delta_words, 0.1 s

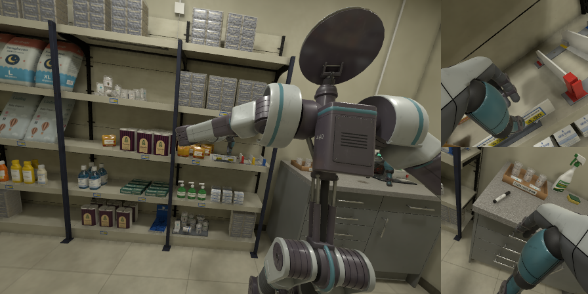R 936 246 848, -15 99 -3, 6 4 100, 119, tips 21 -14 152, 30 130 154, 6 130 155. L 121 312 1370, 0 100 7, -4 7 -100, 30, tips 22 -33 153, 30 -83 154, 5 -83 154. Base. Camera 403, 2 20 98, 99 -12 0

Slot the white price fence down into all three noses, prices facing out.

R right 0t500500500i500500500m500500500 L left 4 down 7 near 1 ccw 2 open 1t500500500i500500500m500500501 B500500500
